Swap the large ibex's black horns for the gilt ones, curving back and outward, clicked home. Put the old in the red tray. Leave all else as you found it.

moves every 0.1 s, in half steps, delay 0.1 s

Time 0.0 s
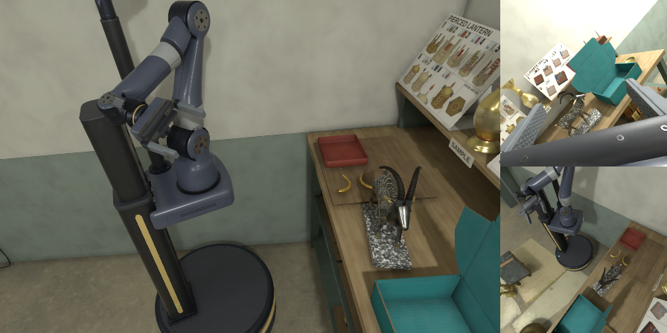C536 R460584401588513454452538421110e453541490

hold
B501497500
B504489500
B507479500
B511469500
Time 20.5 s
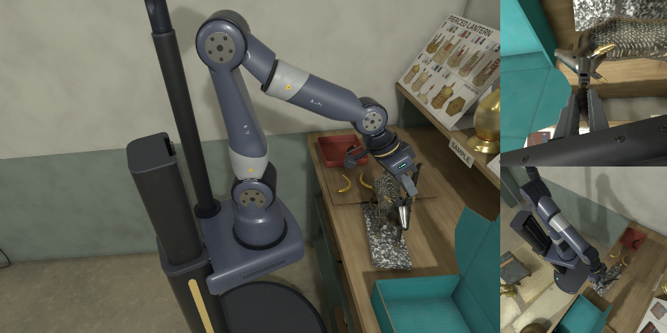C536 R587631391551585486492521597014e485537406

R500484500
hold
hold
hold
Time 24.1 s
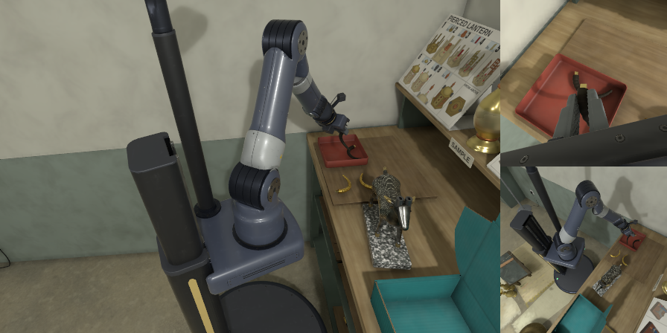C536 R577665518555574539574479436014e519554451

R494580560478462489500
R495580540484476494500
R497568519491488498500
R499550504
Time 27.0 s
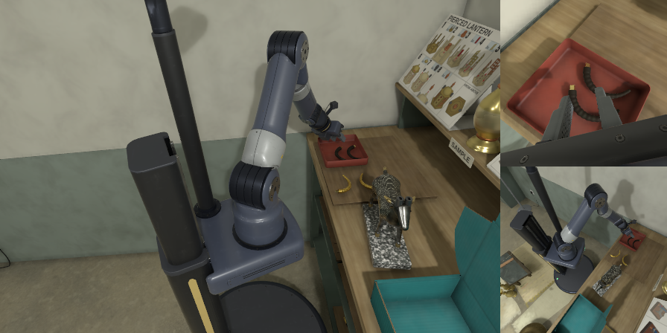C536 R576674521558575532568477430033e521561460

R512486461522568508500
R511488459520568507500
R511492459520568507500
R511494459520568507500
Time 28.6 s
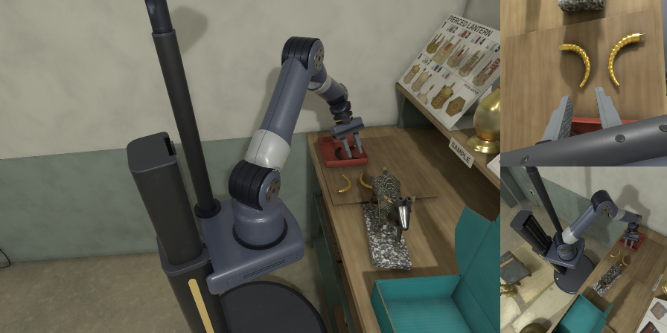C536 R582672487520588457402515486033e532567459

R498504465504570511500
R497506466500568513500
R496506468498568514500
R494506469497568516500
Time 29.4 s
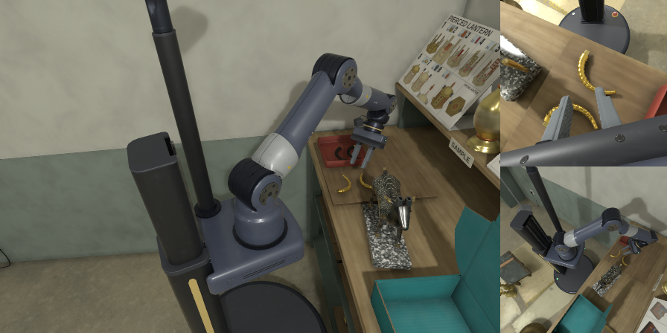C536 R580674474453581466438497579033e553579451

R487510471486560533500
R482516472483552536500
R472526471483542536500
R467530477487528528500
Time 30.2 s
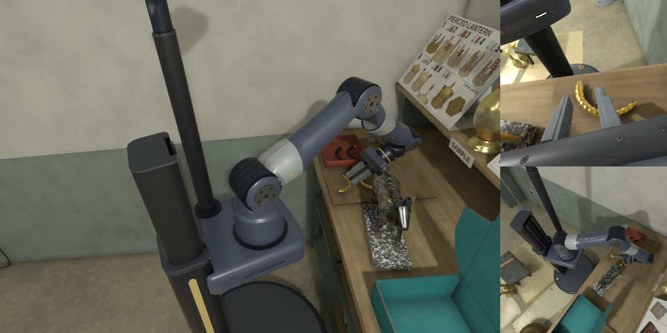C536 R573682467419556484480499598033e566592445

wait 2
R488510493
R477522486500498500500
R474526484498498499500
R477524484498498499500
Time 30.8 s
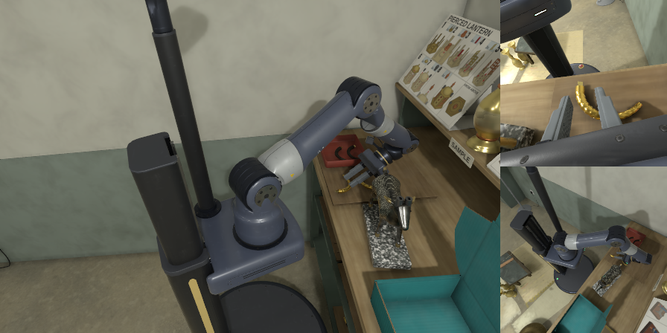C536 R570686465419557483479499598033e565592445

R480520486
R481518489
R484512492
R488508495
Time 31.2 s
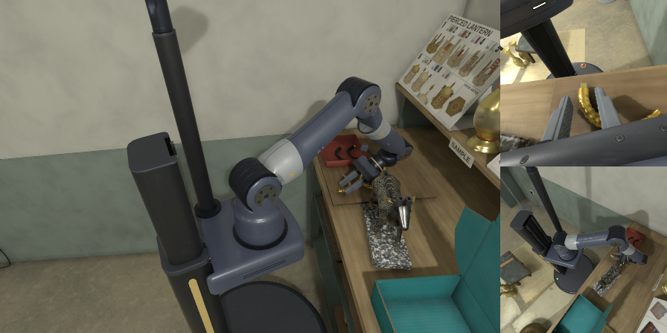C536 R565690463419557483479500598033e565592446

R493504496
hold
hold
R500498500500500500467
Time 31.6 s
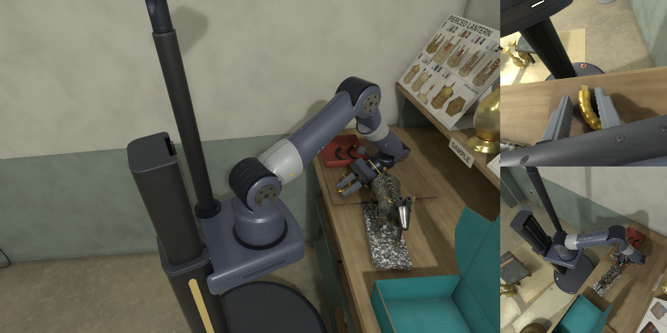C536 R564691462419557483479500598033e565592446

hold
R498498499
hold
hold
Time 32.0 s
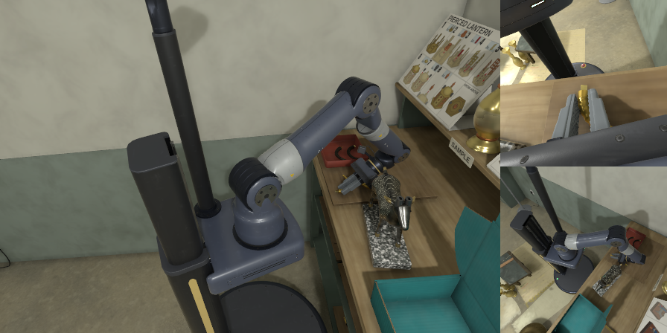C536 R564691463419557482479500598015e565593446

hold
hold
hold
R499468502504498495500
R499436510508496491500
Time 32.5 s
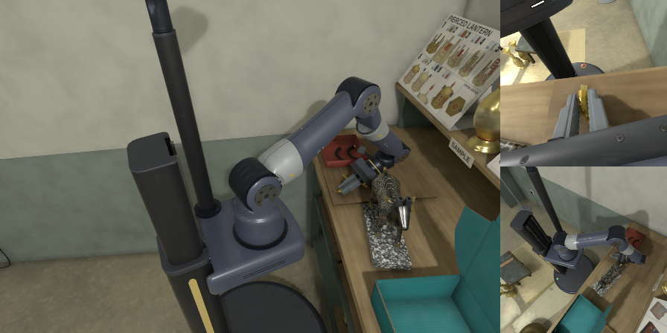C536 R564689463420558483478499598014e564590445

R504416527522490477500
R506410539535484464500
R508406528543482458500
R512408502546486455500
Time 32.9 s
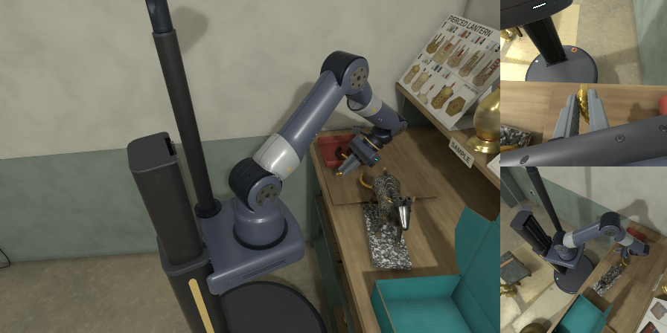C536 R566670469438578491466483592014e549567441

R516410469544492453500
R517414442539496450500
R520424420532502449500
R520430405525506448500
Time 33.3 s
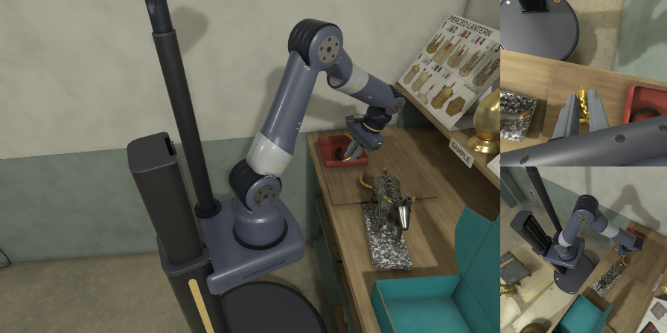C536 R570652458471594517454471584014e526545420

R519436396519510446500
R521440390513512443500
R522444386503514443500
R522446383498516443500
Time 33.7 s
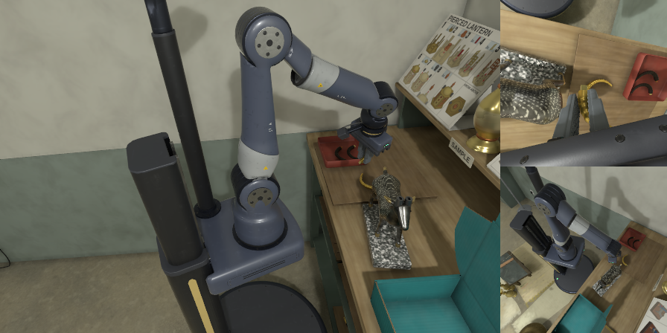C536 R575639435515595528451482585014e496537406

R522450383491518445500
R523454379484518447500
R520458379479520454500
R517466384478520461500
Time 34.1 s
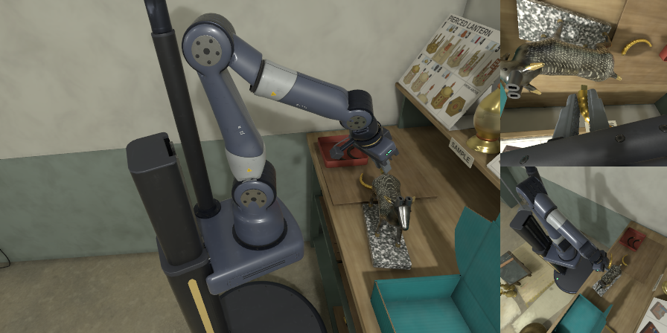C536 R579628409553583515461509592014e475538407

R512480401482520475500
R510494422486518488500
R506508455493510496500
R503518484
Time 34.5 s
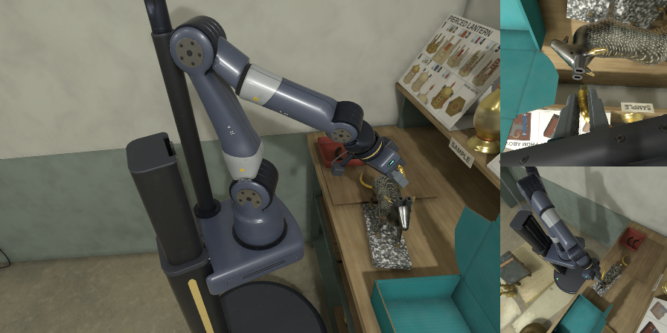C536 R581626392564576500473522594014e473539410

R503514497
hold
hold
hold
hold
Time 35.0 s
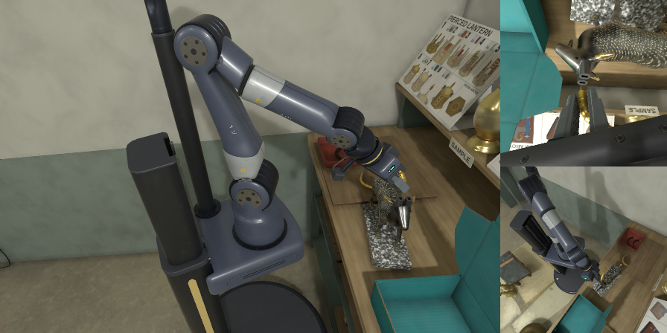C536 R581628392564577500474522594014e474539410

R502500501
R503502503
hold
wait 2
R498506499
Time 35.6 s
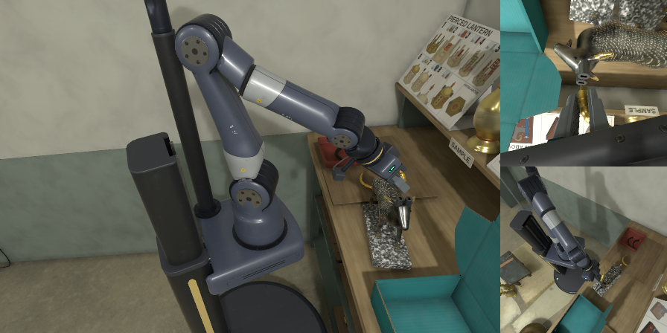C536 R581629392564577500474522594014e475538410

R498512499
R498512499
R498510499
R500508500
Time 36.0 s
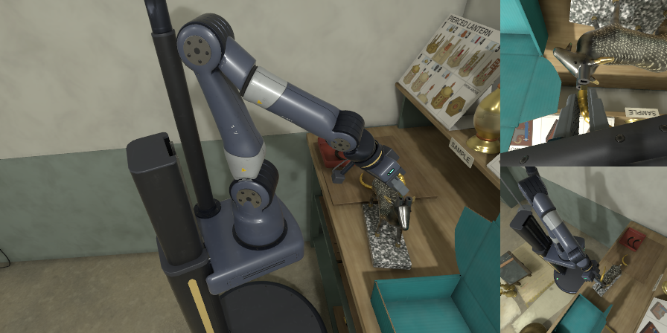C536 R581631392564577500473522594014e476538409

R500506500
R500506500
R501506498
R501504498
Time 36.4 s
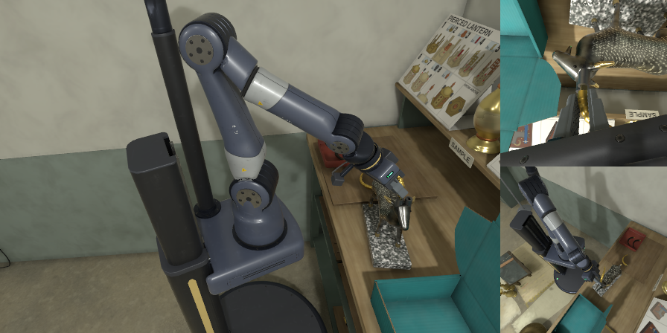C536 R581633392564577500473522594014e477538409

R500504500
hold
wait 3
R500500500502500501500
R498500499
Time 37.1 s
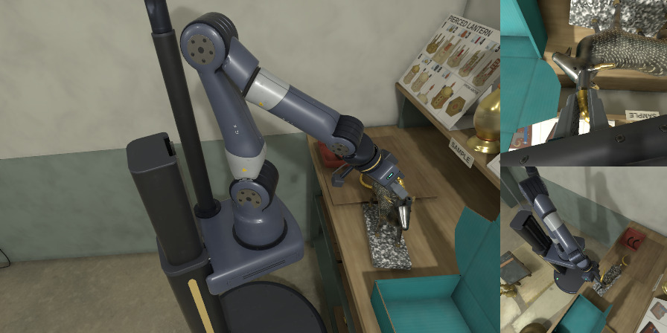C536 R581633392564577500474522594014e478538409

hold
hold
R498502499500500500500
R497506500
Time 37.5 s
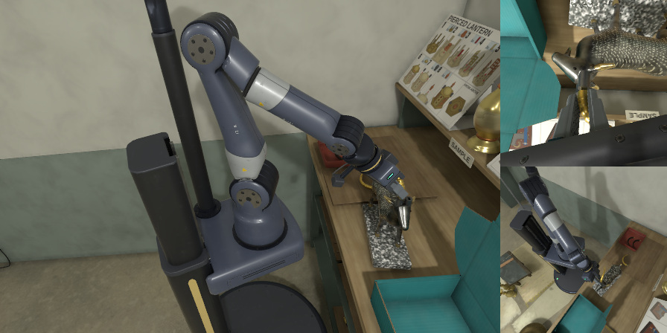C536 R581633392564577500474522594014e478538409

R497510500
R497512500
R497512500
R497514500
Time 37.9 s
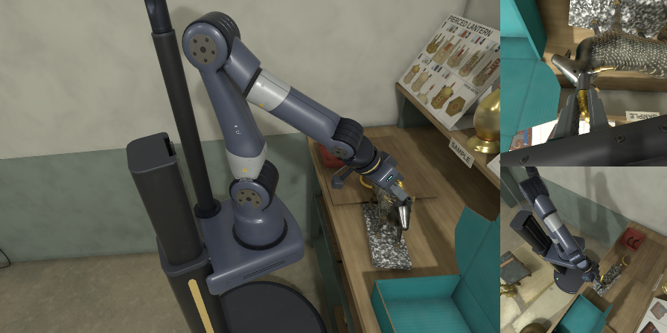C536 R581635392565576500474522594014e479538409

R499516502
R499518502
R497518500
hold
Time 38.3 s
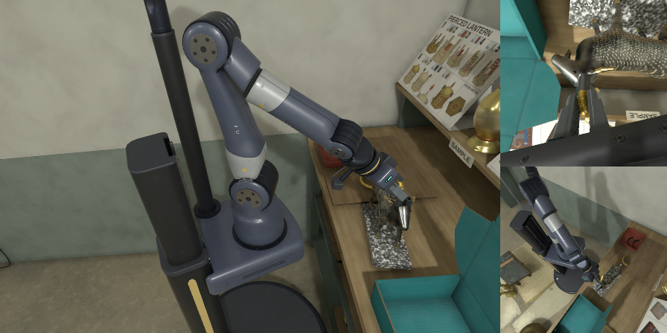C536 R581635392565576500474522594014e479538408

R497516500
R497512500
R497508500
R497502500
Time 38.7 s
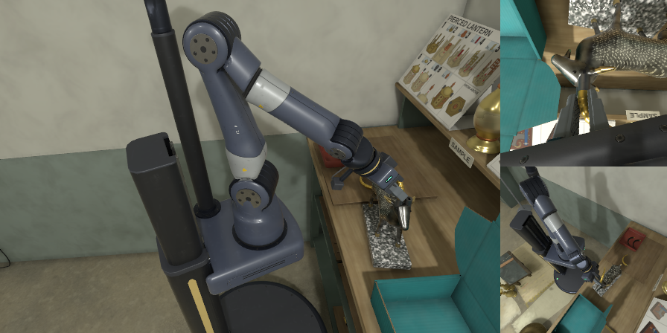C536 R581635392565576500474522594014e479538409

R497500500
hold
hold
hold
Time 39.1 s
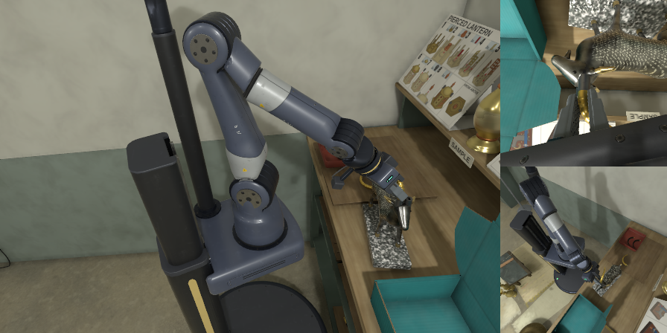C536 R581635392564577500474521594014e479538409

hold
R499498502
hold
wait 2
R499498502500498500519
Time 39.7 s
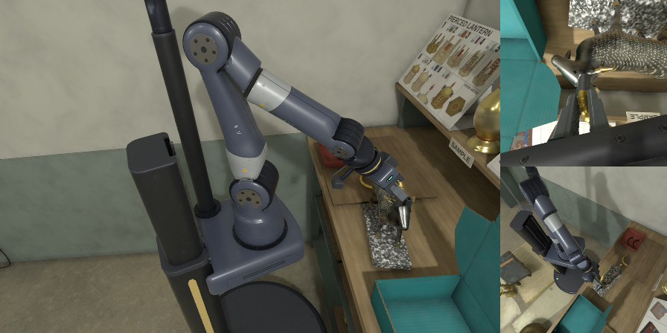C536 R581635392564577500474521594014e479538408

hold
hold
hold
hold
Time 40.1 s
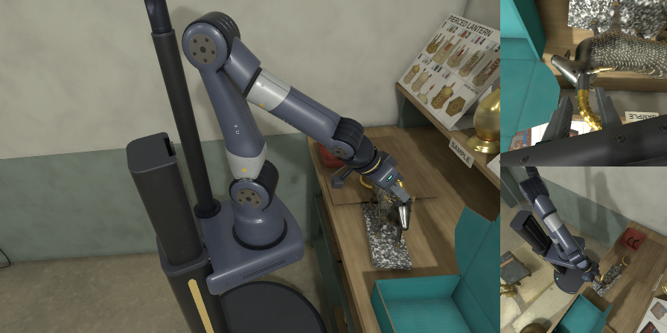C536 R581635392564577501473521594033e479538409

hold
R490488499
R473468498
R458474522497492503500
R453508565496476507500
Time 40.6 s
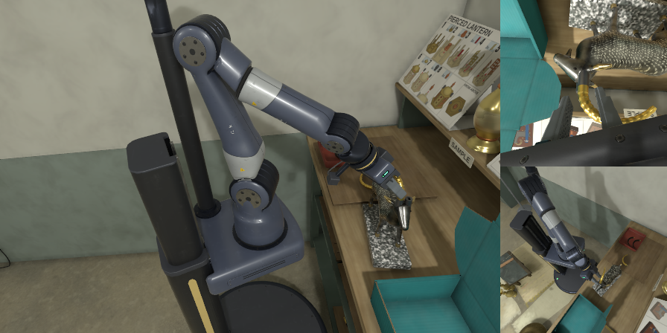C536 R575630394564577502471522593033e469540411

R459538586490462515500
R463546579478452523500
R469544562469450524500
R472540552465448523500
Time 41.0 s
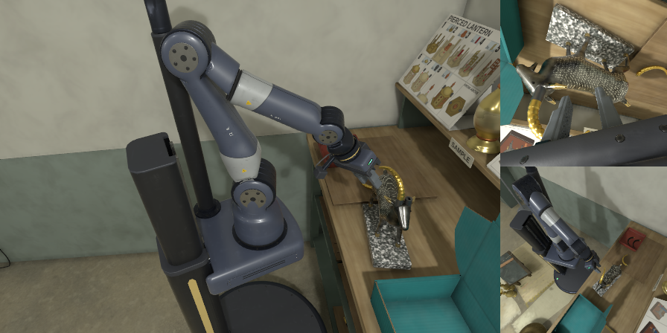C536 R567639410550586508439528574033e469540405

R474538546464448522500
R477534540461448519500
R476534538460448516500
R478532536460450514500
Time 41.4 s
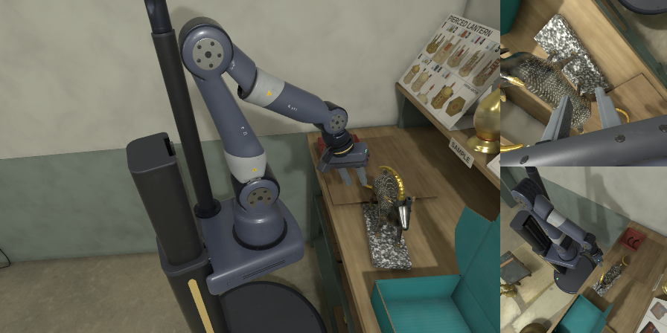C536 R561647420536593497413534534033e479538401

R479532535460450511500
R483532533460450508500
R484530531458448507500
R484528531458448504500
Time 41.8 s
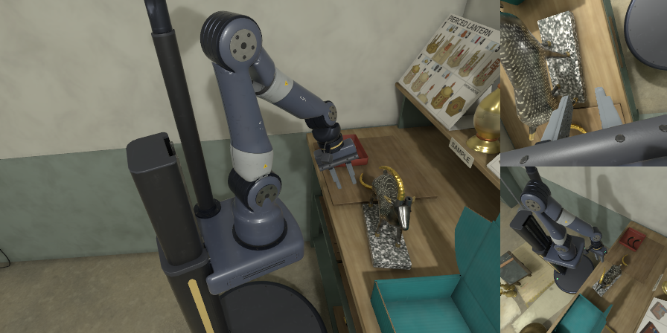C536 R557654427534592480406532487033e492537405

R487530531457448501500
R492530532457448498500
R496528533459448497500
R497528534458448494500
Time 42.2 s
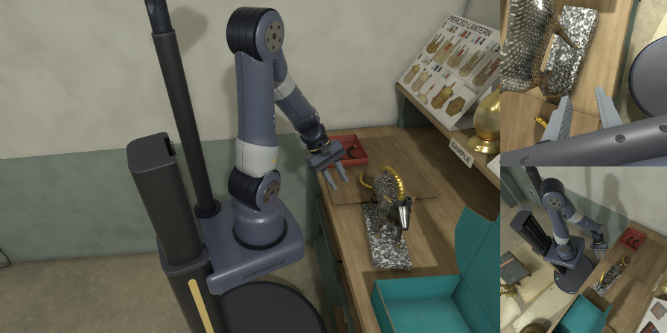C536 R555660434546582467421521443033e503539419

R503528537461448491500
R511528540461448488500
R521530544462450484500
R531532550464450480500
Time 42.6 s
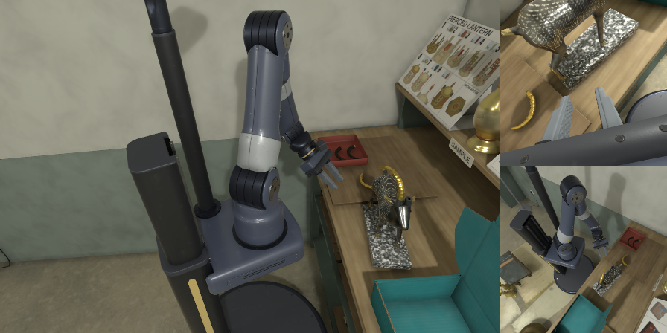C536 R557666443567566466451505413033e509546442

R546534557468450479500
R562536563477454478500
R577536564488464477500
R588536560500478479500
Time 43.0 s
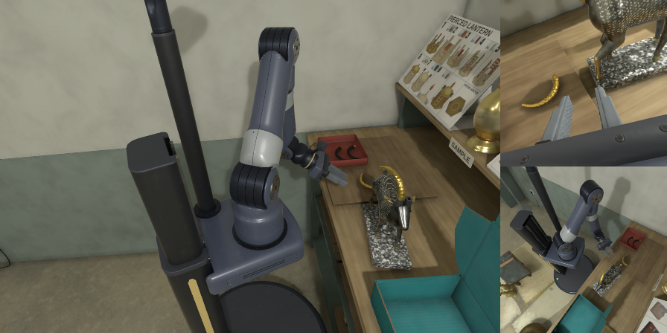C536 R570674457586548480482493402033e518562462

R588536550506494484500
R577532533509504489500
R555526515508508494500
R534522500
